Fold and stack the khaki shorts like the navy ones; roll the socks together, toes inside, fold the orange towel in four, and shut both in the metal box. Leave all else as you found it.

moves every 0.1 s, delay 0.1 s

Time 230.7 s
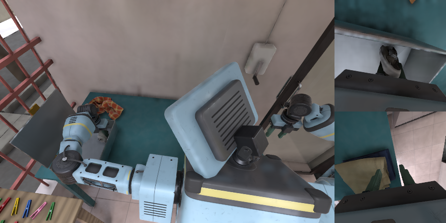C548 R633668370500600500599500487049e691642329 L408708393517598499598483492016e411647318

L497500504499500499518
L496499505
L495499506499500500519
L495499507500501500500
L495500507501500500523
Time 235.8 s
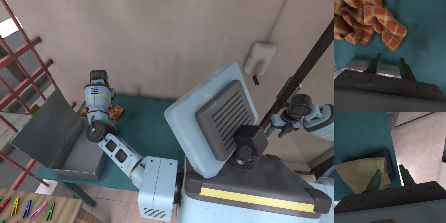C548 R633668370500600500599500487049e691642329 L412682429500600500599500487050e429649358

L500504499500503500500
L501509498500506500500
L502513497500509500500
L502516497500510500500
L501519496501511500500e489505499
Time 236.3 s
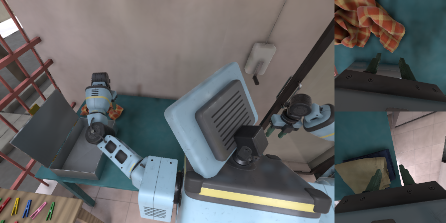C548 R633668370500600500599500487049e691642329 L413686429500600500597500477050e428651356

L502521495501512500497
L503522495500514500500
L503523495500515500500
L502522496500515500500
L502521497501515500500
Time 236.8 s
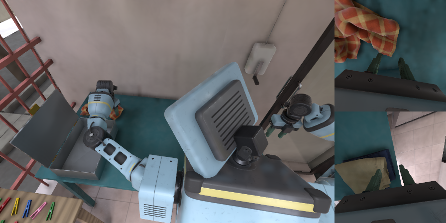C548 R633668370500600500599500487049e691642329 L415698428499600501588501453047e425655353

L502518498501514500500
L501515498500512500500
L500513499500507500500
L500510500
L500508500
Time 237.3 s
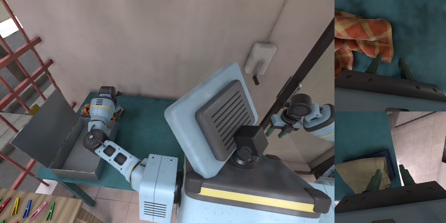C548 R633668370500600500599500487049e691642329 L416707428499600501577502436047e425658351

L500507500
L500506500
L500506500
L500505500
L500504500
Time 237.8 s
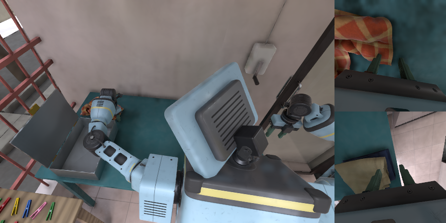C548 R633668370500600500599500487049e691642329 L416710428499600502577502436047e425659351

hold
hold
L500502501499500500493
L500502503500500500488
L500502503
L500502503500500500494
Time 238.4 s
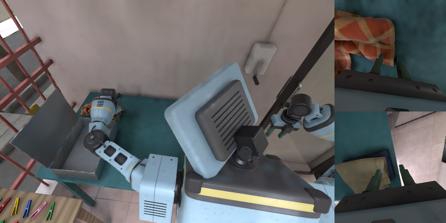C548 R633668370500600500599500487049e691642329 L416710428498600502577503436035e425659351

L499502504
L499502503500500500491
L499502503
L500502503500500500496
L500502504
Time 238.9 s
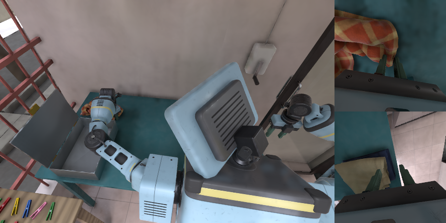C548 R633668370500600500599500487049e691642329 L414710429498600503577503436017e425659352

L500502504501500501493
L500502504
L500502503501500500500
hold
L499502501
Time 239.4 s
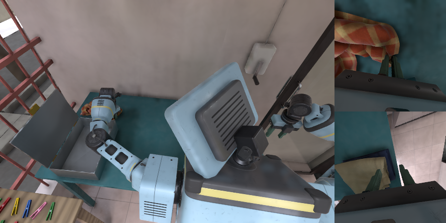C548 R633668370500600500599500487049e691642329 L413710430496600503577505436009e426659353

L499502501500500500497
hold
L500502500500500500504
L500502500500500500495
hold
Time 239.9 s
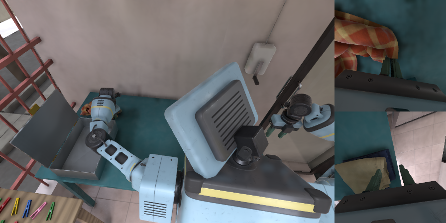C548 R633668370500600500599500487049e691642329 L413710430496600504577505436006e426659353

hold
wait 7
L500497500
L501491501499501499500
L502487501500502499500
L503485500500502499500
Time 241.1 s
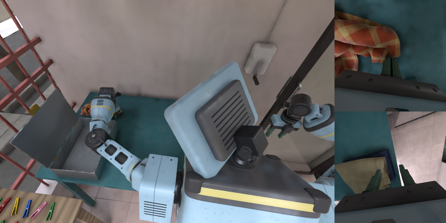C548 R633668370500600500599500487049e691642329 L413709431497600504576505436002e426659353

L503484501500502499500
L504483501500502499500
L505482500500503499500
L505481500500503499500
L504480499501503499500e502490502
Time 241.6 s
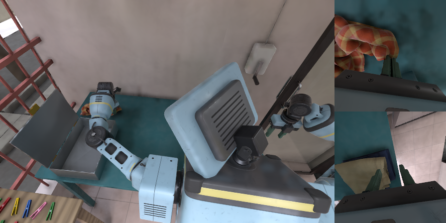C548 R633668370500600500599500487049e691642329 L414700432499600505573505432002e427656354

L505479499501503499500
L505478498500503499500
L506478498500503499500
L505477497500503498500
L505476497500503498500
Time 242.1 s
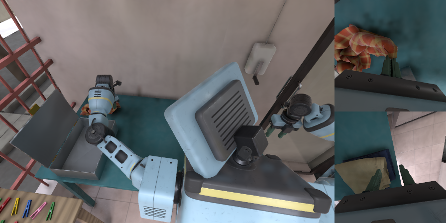C548 R633668370500600500599500487049e691642329 L417688434500600507570505428002e428652356

L505475496502504497500
L506474495505505496500
L507473494506505495500
L509471492506505494500
L510471490506506494500
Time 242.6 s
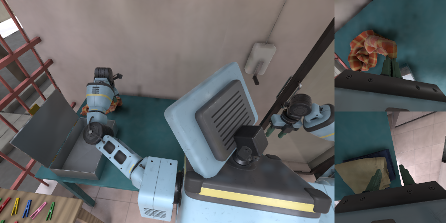C548 R633668370500600500599500487049e691642329 L421674435501599516564512424002e427648355

L511471489506506494500
L513469487507506493500
L513469485507506493500e492491499
L514469484507506494500
L515468484507506494500
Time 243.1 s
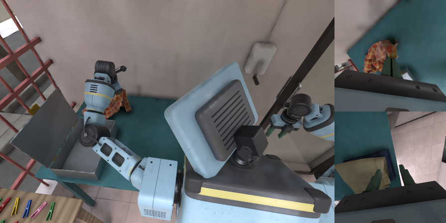C548 R633668370500600500599500487049e691642329 L430657435502594533555526421002e424645351

L515468483507506493500
L515468483507506493500
L515467483507506493500
L515468483507507494500
L514468483508506494500
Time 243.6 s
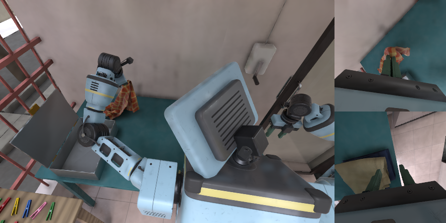C548 R633668370500600500599500487049e691642329 L442639435506587549546542421002e425642351

L513467482509505495500
L513466480510505495500
L513467479510506495500
L512468479510506495500e505489499
L511468478510505495500
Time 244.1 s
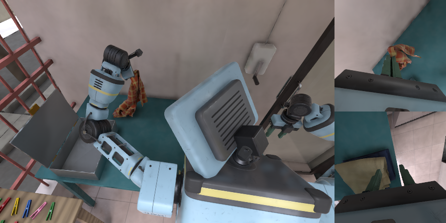C548 R633668370500600500599500487049e691642329 L455621433507576564534559427002e427638354

L510467477509505495500
L511469478509505495500
L510471479509505495500
L509472479509505496500
L509473480509505496500
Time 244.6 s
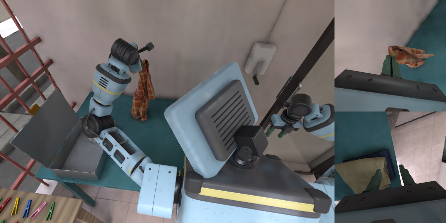C548 R633668370500600500599500487049e691642329 L468604429509563577523574436002e431632357

L509475482508504496500
L507477483507503497500
L506478483507503497500
L505479484507502497500
L505481485507502498500e505487496
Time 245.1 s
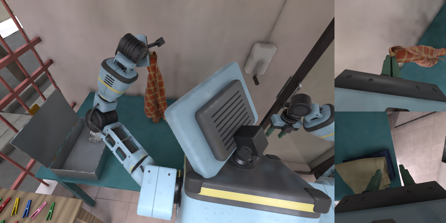C548 R633668370500600500599500487049e691642329 L478590425511552585513584447002e435627360

L505482486506502498500
L504483487506502498500
L504484487506502498500
L504485487505502498500
L503486488505502498500
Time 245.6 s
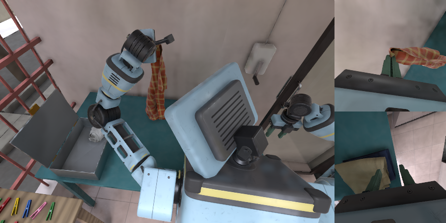C548 R633668370500600500599500487049e691642329 L485581422511543589507589456002e439621361

L503487489505501499500
L503487489505501499500
L503487490505501499500
L503489491504502499500
L503491492503502499500
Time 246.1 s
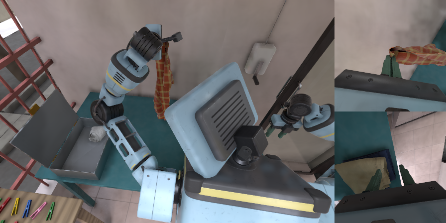C548 R633668370500600500599500487049e691642329 L491573419512537592501593463002e442617362

L501494495502501499500
L500497499501500499500
L500500500
hold
L500500500 E499499
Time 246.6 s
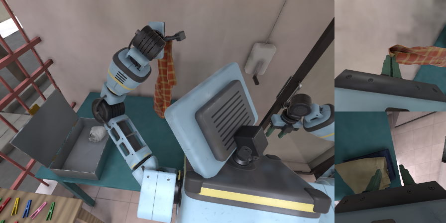C548 R633668370500600500599500487049e691642329 L493571418513534593499594466002e444616363

E490484
E472456
E452425
E439404
E440405
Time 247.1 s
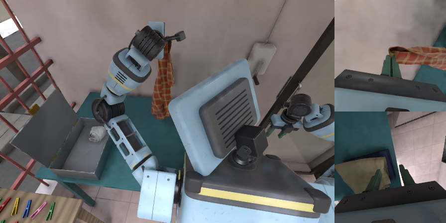C548 R633668370500600500599500487049e691642329 L493571418513534593499594466002e444616363

E453426
hold
hold
hold
hold
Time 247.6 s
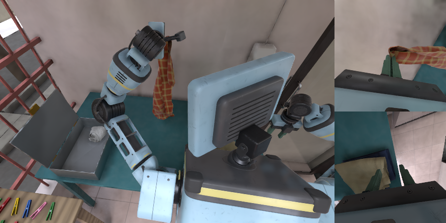C548 R633668370500600500599500487049e691642329 L493571418513534593499594466002e444616363

hold
hold
hold
hold
hold
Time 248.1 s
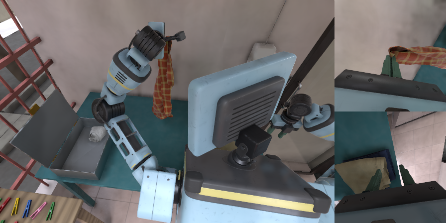C548 R633668370500600500599500487049e691642329 L493571418513534593499594466002e444616363

hold
hold
hold
hold
hold
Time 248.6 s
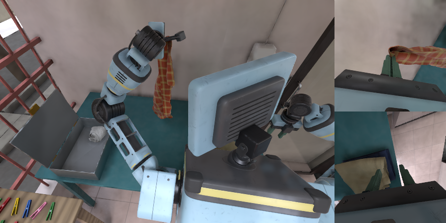C548 R633668370500600500599500487049e691642329 L493571418513534593499594466002e444616363

hold
hold
hold
hold
hold
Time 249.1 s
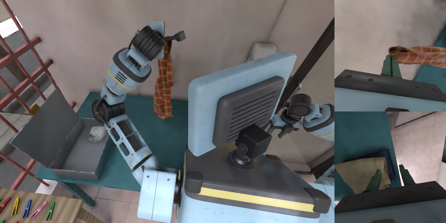C548 R633668370500600500599500487049e691642329 L493571418513534593499594466002e444616363

hold
hold
hold
hold
hold
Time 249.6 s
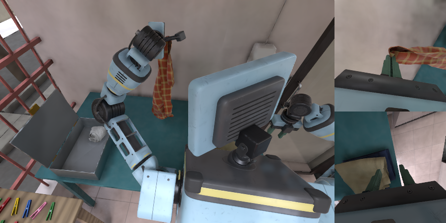C548 R633668370500600500599500487049e691642329 L493571418513534593499594466002e444616363

hold
hold
hold
hold
hold
hold
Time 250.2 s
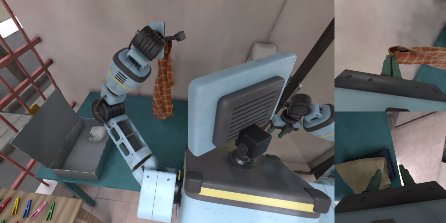C548 R633668370500600500599500487049e691642329 L493571418513534593499594466002e444616363

hold
hold
hold
hold
hold
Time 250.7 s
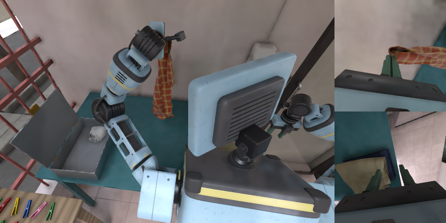C548 R633668370500600500599500487049e691642329 L493571418513534593499594466002e444616363

hold
hold
hold
hold
hold
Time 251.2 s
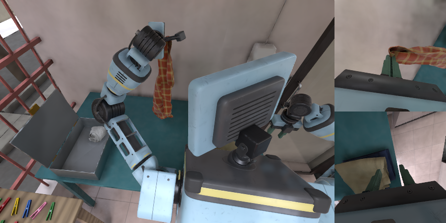C548 R633668370500600500599500487049e691642329 L493571418513534593499594466002e444616363

hold
hold
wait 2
L501500500
L502500500 B499501500
L503500499 B499503500
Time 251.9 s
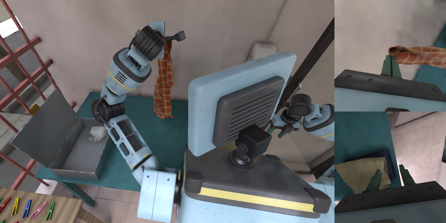C548 R633668370500600500599500487049e691642329 L493571418513534593499594466002e444616363

L503500499 B499504500
L504500499 B498505500
L507500499 B497506500
L508499498 B497507500
L508500498 B497508500
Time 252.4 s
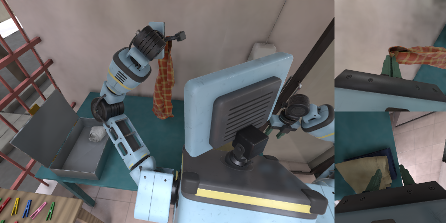C548 R631668370500600500599500487049e689642328 L494571418513534593499594466002e443615363

L509501498 B497509500
L510500498 B496510500
L511499497 B495511500
L511499497 B495512500
L513500497 B495512500
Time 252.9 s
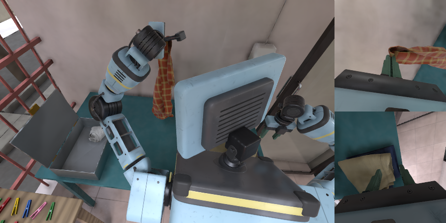C548 R625668368500600500599500487049e684642327 L493570418513534593499594466002e441614364

L513501497 B495513500
L515500496 B495514500
L514500496 B494514500
L514500497 B494514501
L516500496 B494515501
